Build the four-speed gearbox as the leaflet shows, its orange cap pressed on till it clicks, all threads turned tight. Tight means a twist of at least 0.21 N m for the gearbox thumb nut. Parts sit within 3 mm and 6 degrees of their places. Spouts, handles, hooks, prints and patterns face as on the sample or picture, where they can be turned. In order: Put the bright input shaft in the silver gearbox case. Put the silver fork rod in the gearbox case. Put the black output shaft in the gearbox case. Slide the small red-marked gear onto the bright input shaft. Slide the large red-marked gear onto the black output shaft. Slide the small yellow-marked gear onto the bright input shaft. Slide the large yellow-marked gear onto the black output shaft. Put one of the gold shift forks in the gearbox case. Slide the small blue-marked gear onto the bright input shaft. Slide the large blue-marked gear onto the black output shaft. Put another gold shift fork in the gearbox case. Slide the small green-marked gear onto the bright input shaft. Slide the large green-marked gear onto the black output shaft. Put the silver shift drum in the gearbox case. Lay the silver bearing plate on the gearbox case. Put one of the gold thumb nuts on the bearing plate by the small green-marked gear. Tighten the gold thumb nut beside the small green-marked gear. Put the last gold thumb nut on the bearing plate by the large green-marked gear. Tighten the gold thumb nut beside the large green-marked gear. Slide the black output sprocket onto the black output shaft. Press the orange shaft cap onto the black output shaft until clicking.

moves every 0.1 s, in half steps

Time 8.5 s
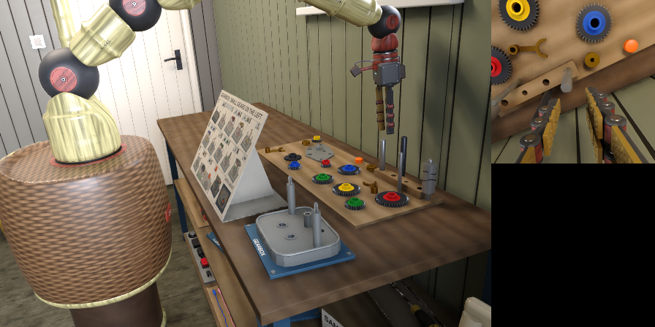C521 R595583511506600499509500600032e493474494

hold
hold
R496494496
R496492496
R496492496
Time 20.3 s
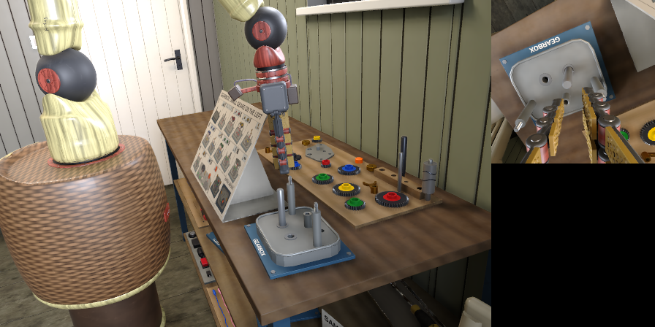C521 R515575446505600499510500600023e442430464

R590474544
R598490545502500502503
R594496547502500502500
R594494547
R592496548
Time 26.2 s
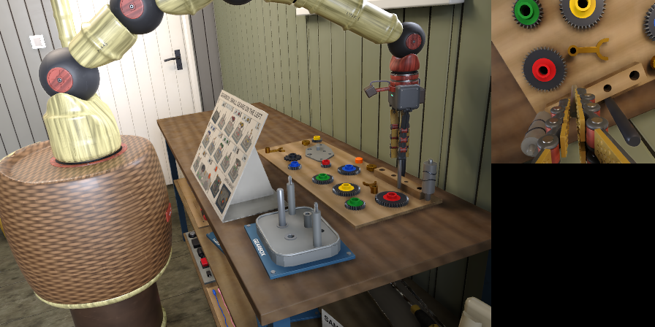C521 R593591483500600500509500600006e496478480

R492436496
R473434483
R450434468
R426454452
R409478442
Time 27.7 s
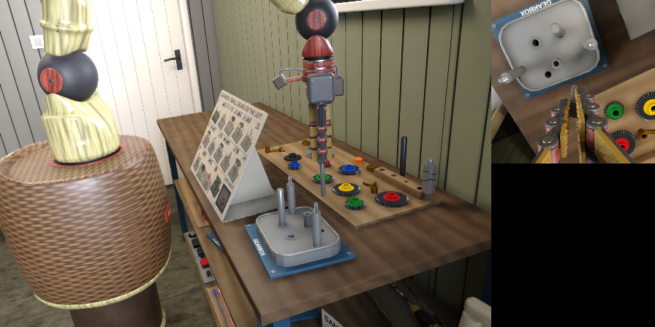C521 R532574445501600500509500600006e454436462

R440510463
R467522480
R488518493
hold
hold
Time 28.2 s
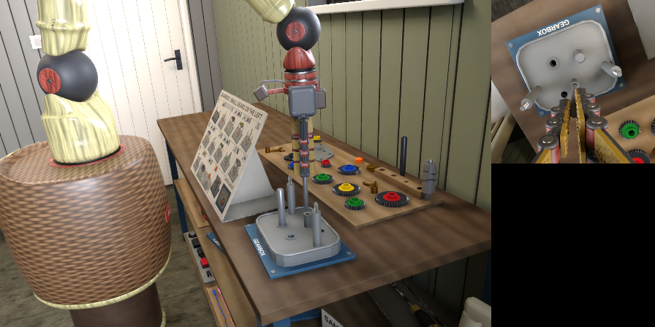C521 R524578439499600500508500600006e451435460

hold
hold
hold
R500498502
hold
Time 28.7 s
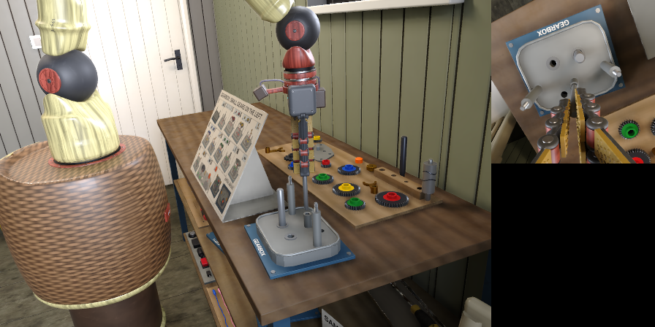C521 R524578440499600500508500600006e451435460

hold
hold
R498502500
R500508500
R500512500
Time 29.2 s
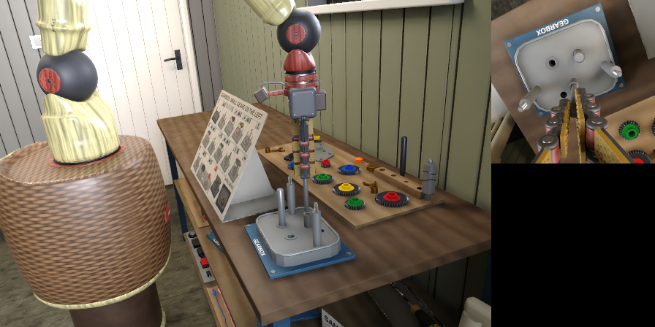C521 R524580440499600500508500600006e452436460

R500510502
R498508502
R498508500498500500500
hold
R498500500
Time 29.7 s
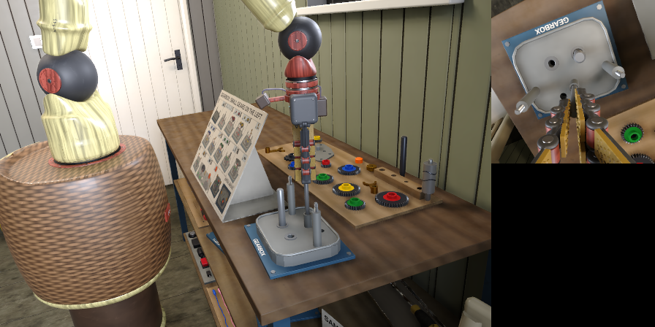C521 R524583440499600499508501600006e454437460

hold
hold
R498512500
R498528500
R498536500
R498534500
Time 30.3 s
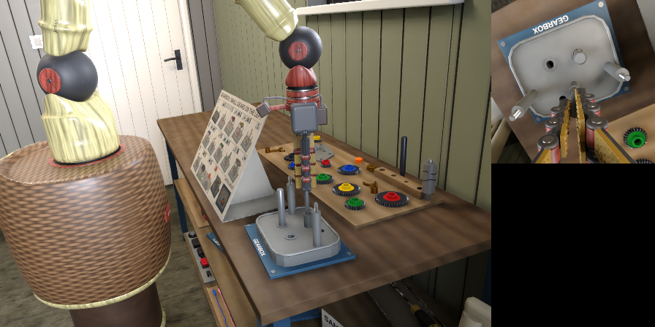C521 R524588440499600499508501600006e457440459

R496528500
R496520500
R498514500
R498512500
R498508500
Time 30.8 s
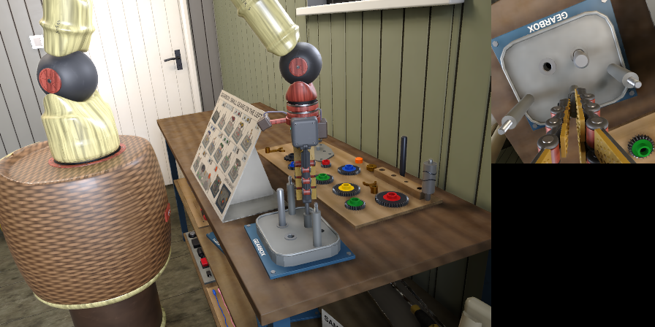C521 R524595440499600499508501600006e460444458

hold
hold
R498496500
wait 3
R498498500500500500511
hold
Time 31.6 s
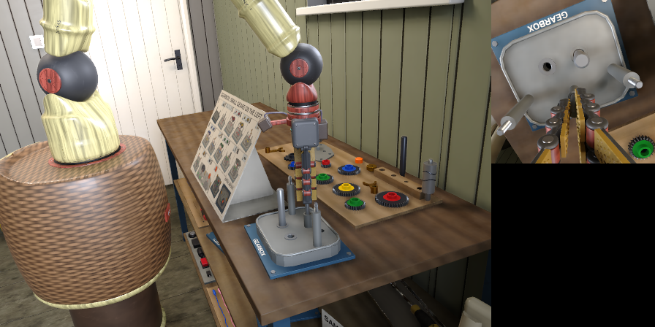C521 R524595440499600499508501600006e460444458

hold
hold
hold
hold
R498488502
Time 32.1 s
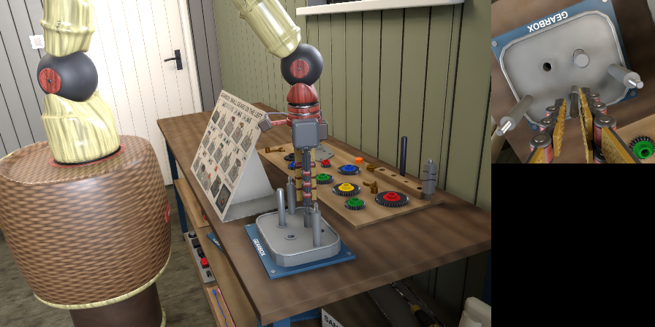C521 R524595440499600499508501600017e461444458

R496470502
R498448502
R500424504500500498500
R515416513500500496500
R542430534500500496500
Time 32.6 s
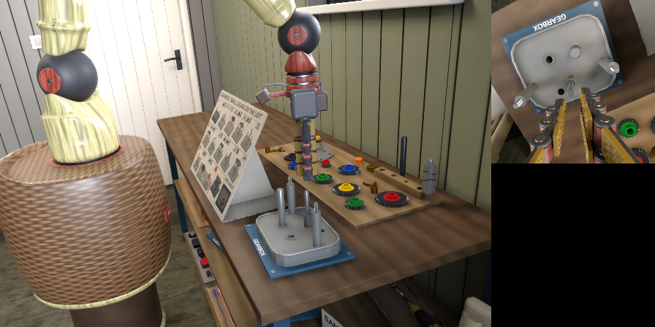C521 R527579442501600499508501600017e453436461

R569454553500502496500
R583478564502500496500
R585492566502500494515
R585494566500500494500
R583492566500500492500
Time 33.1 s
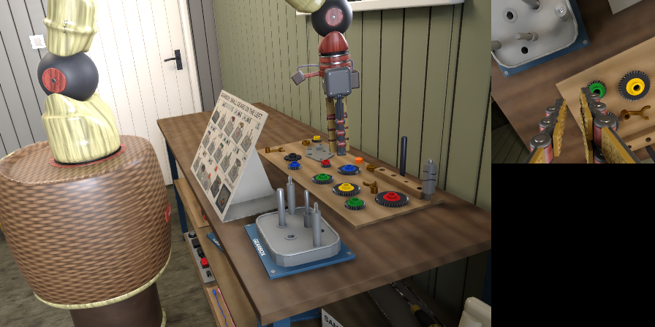C521 R550574459505600498509501600017e461440468

R583492566502500492500
R583494566502500492500
R585494566502500492500
R585494566502500492500
R585494564
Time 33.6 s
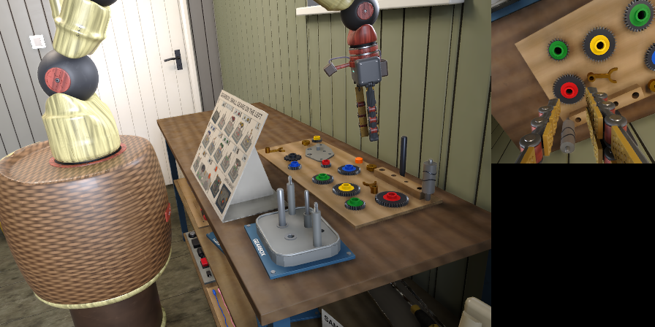C521 R573573477511599499509501600032e473449476

R583494564500500494500
R585494564500500492500
R583494564502500492500
R579494560502500492500
R567500551502500492500
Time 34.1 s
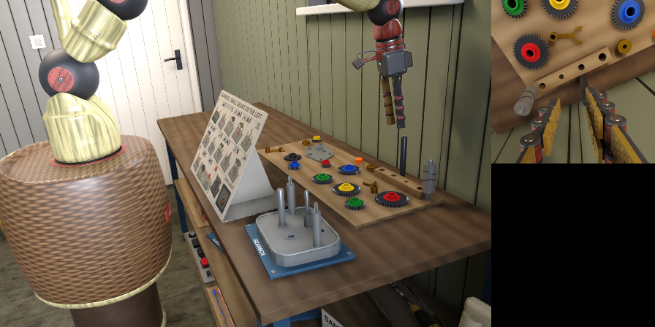C521 R596573495515599498509500600032e486463485

R544512532
R519520513
R504510502
hold
hold
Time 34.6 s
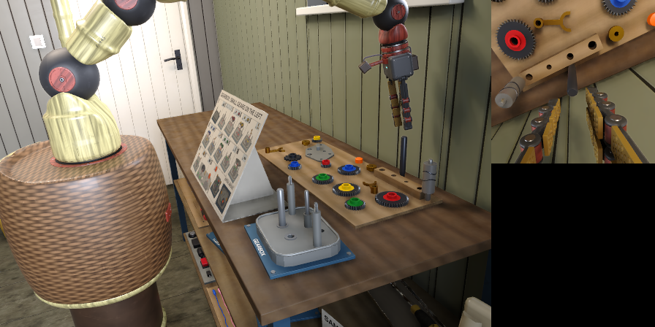C521 R601576498517599499509500600032e490469487

hold
hold
hold
R498498494
hold
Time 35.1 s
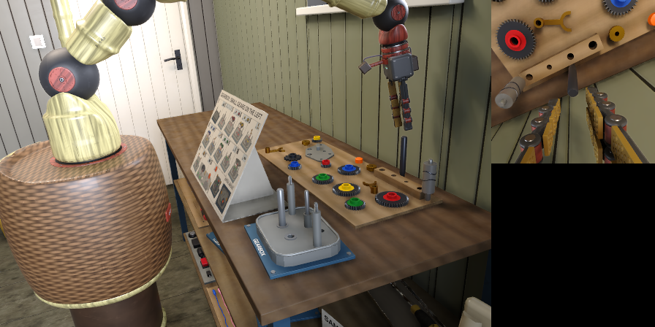C521 R601576498517599499509500600032e490469487

hold
hold
R496510500
R496522500
R496530500
R498526500500500500500
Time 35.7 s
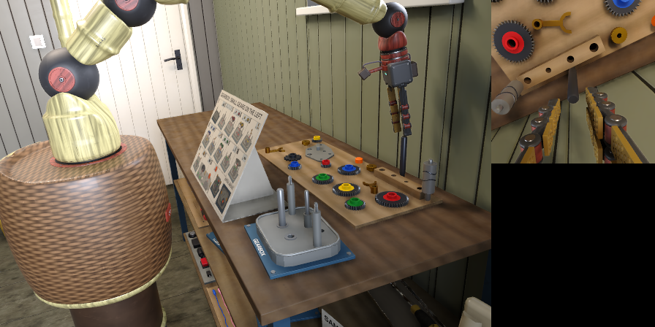C521 R601581498517599499509500600032e491472487

R496524498
R498524498
R498524498
R498522498
R496510498
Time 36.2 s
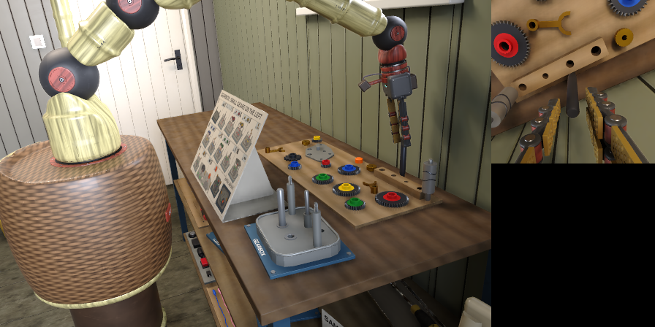C521 R601589498516599498509500600032e493476488

R496500496
hold
R498496498500500500475
hold
hold
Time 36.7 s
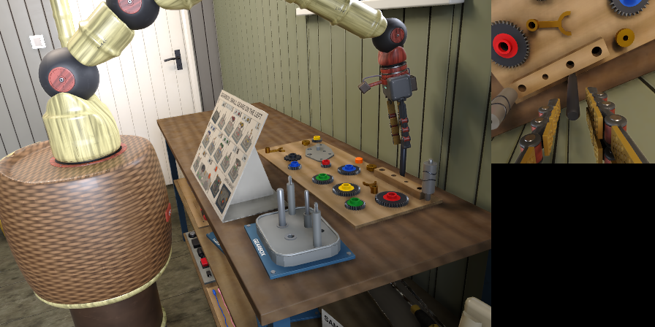C521 R601589498517599498509500600032e493476488

hold
hold
hold
hold
hold
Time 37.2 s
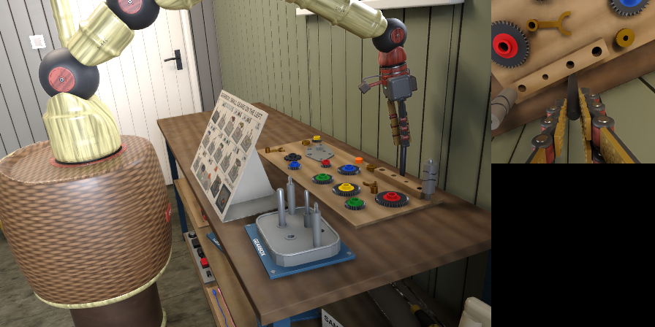C521 R601589498516599498509500600015e493476488

hold
hold
hold
hold
R496494498
hold
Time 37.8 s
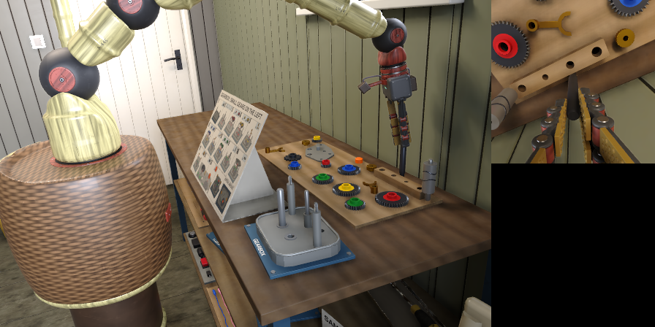C521 R600589498516599498509500600014e493476488

hold
hold
R498474498
R496456498
R496438498
R490434493
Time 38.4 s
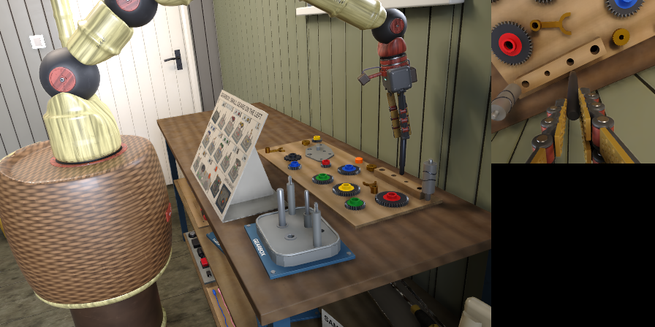C521 R600582498517599498509500600014e491472488

R473424477
R448426461
R429438445
R417456436
R413468432
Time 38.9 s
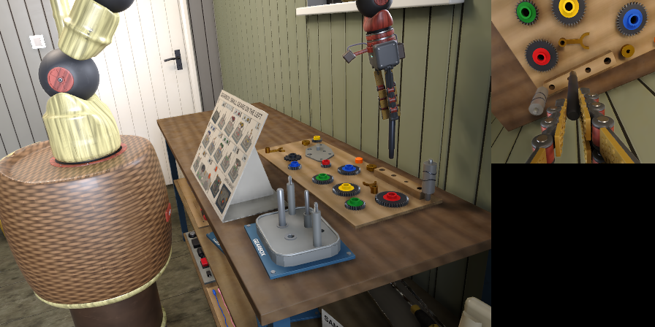C521 R586566487517598499509500600014e478453482

R415468434
R415468434
R413468434
R413468432
R412466430
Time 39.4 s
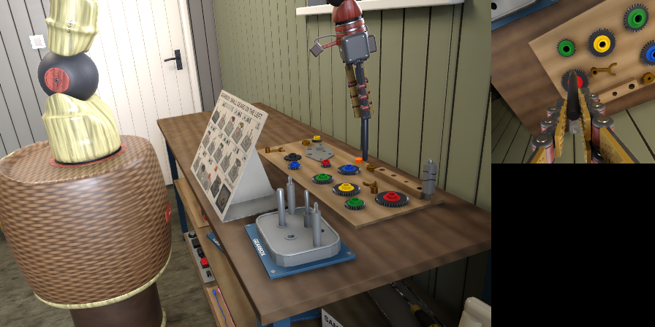C521 R563558470517598499509500600014e459437474

R413466432
R413468432
R413472432
R413476432
R413486432
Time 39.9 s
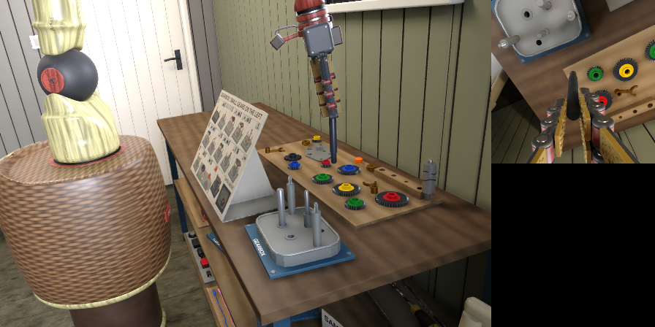C521 R540551452517598499509499600014e440426468

R413500432
R413516432
R417530434498498502500
R427552444
R442572455
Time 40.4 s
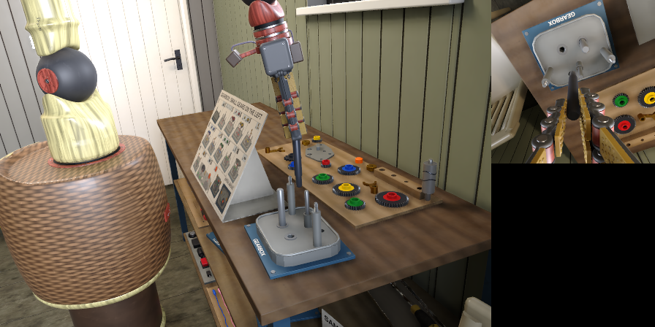C521 R518558434517599499508499600014e429424464

R463588472
R481590487
R492574496
R496550500
R498522502
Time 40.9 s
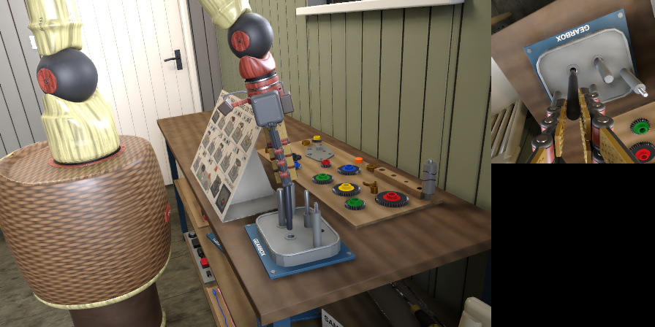C521 R513579430516599499508500600014e438431458

hold
hold
hold
hold
hold
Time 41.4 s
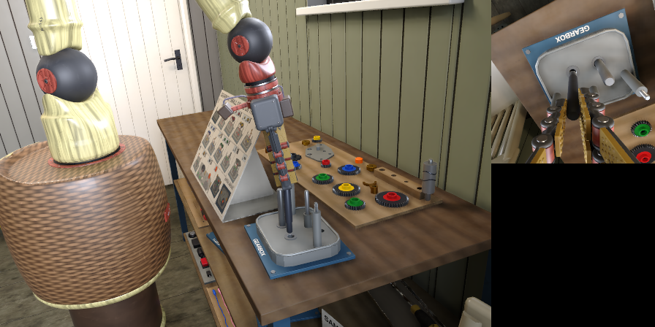C521 R512580430516599499508500600014e438431458

hold
R500498502
hold
hold
hold
hold
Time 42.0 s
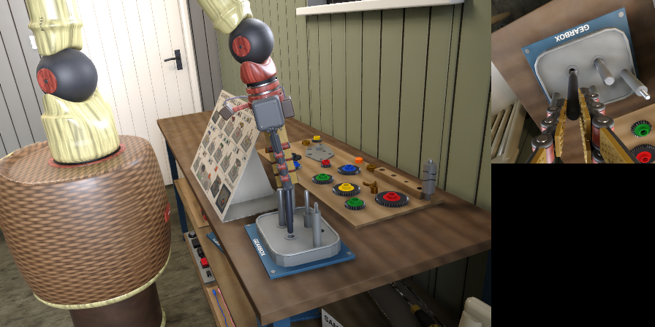C521 R513580431516599499508500600014e439431458

R498500500
R498504500
R498508500
R498508500
R498508500
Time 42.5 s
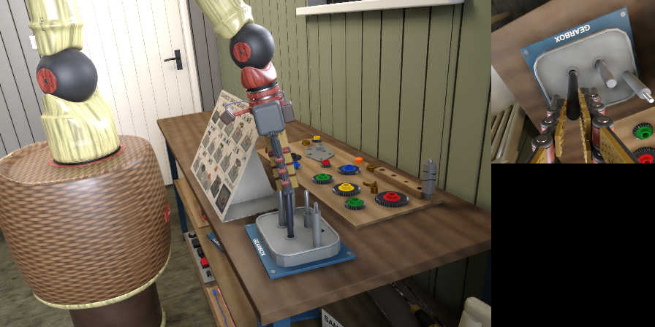C521 R513583430516599499508500600014e440432457

R498506500
R498506502500500500500
R498508502
R498508502
R498508502
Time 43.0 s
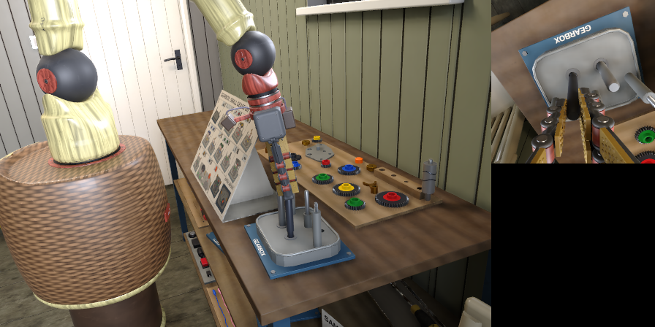C521 R513586430516599498508500600014e442434456

R498506502
R498506500
R498506500
R498508500
R498508502
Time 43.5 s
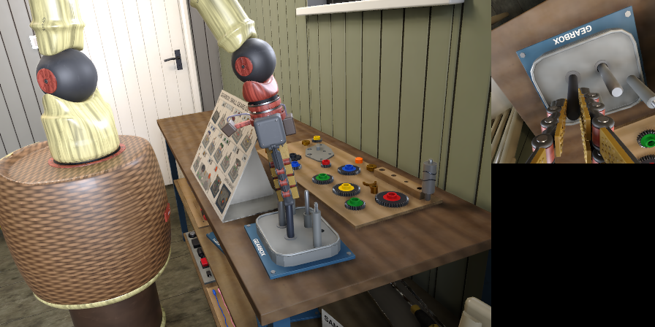C521 R513589430516599499508500600014e444436455

hold
R498496500
R498496500
hold
hold
hold
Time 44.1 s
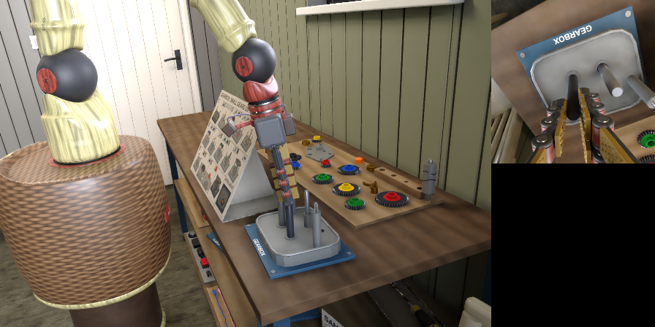C521 R513589430516599499508500600014e444436455

hold
R498496502500500500510
R498498502500500500509
hold
hold
hold
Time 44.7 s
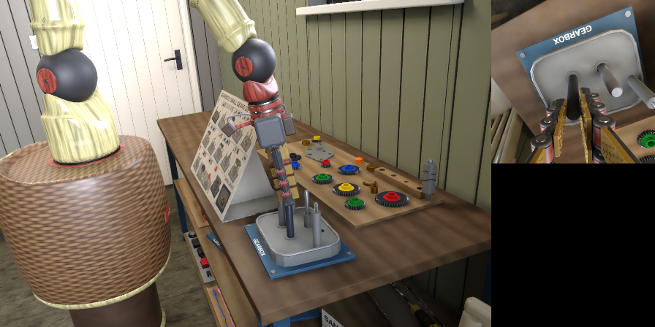C521 R513589431516599499508500600018e444436455

hold
hold
R498484500
R498466500
R498442502500504500500
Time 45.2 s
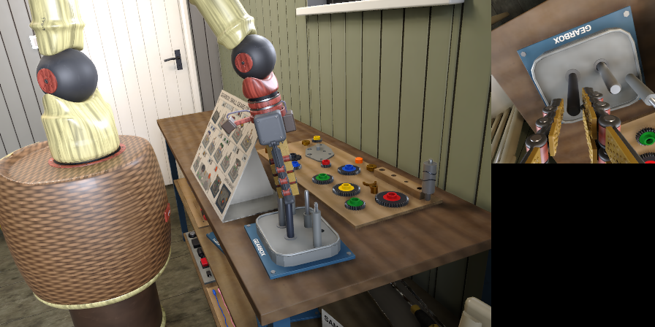C521 R513586430516599499508500600023e442434456

R498422506500508502500
R507426528502516504500
R521448557504524504500
R532480583504528504500
R537506594504526504517
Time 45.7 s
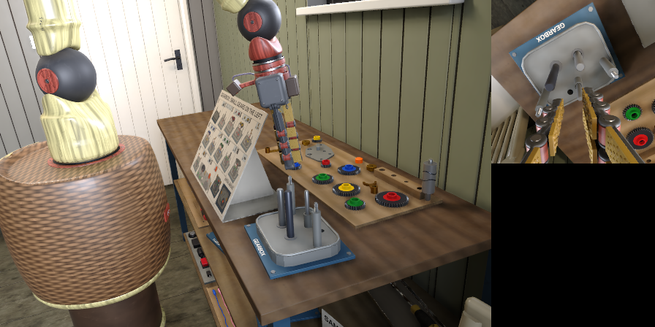C521 R517572441513599498525499597023e437428464

R535520596504524504500
R535522594506524504500
R535522594506524502500
R535522594504524502500
R535522596504524502500
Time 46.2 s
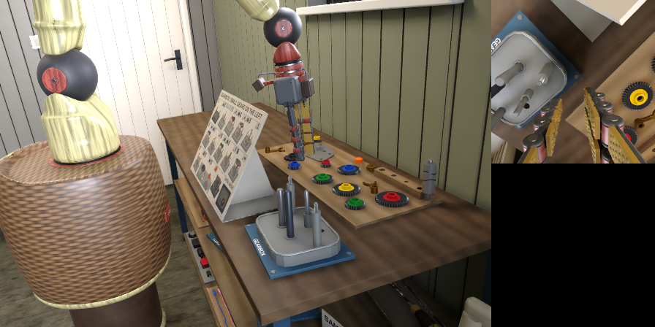C521 R527578467509600498547498588031e448433473

R535522596506524502500
R535522594506524502500
R537522594504524502500
R535522594504524502500
R535522592504524502500
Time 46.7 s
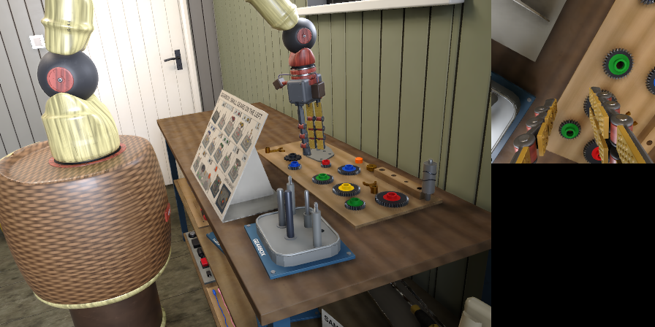C521 R538585493506600498566498575040e460441485

R535522592504524502500
R537522592504524502500
R537520592504524504500
R535520592504524504500
R535522592502524502500
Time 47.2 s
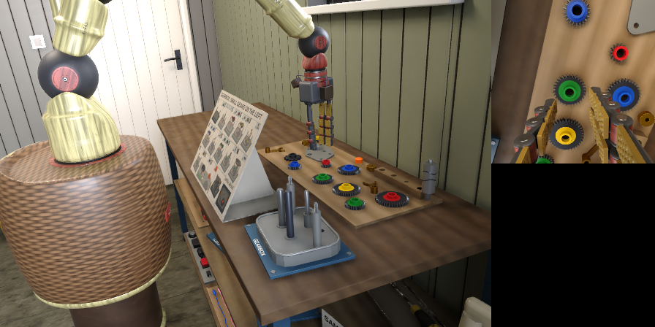C521 R548591519502600499581499558040e470452498

R535522592502524502500
R532530585502522502500
R528542571504520500500
R516548545504514500500
R507542520
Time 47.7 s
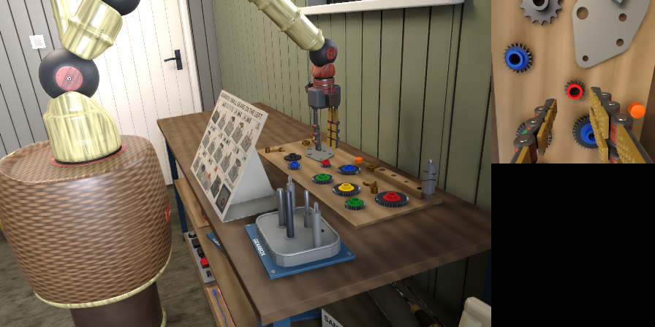C521 R556602540499600499591501542040e479466510

R500526502
R498508498
hold
hold
hold
